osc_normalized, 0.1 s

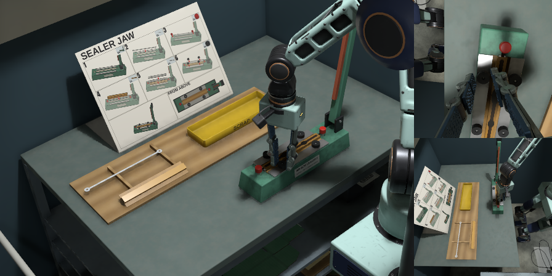R 403 13 89, 0 0 -100, 93 38 0, 30. Base. Camera -523 875 1151, 65 -45 -61, -61 -79 -8

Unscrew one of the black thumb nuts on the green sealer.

[0.002, -0.002, -0.002, 0.001, 0.000, -0.355, 0.57, 0.000, 0.000, 0.000]
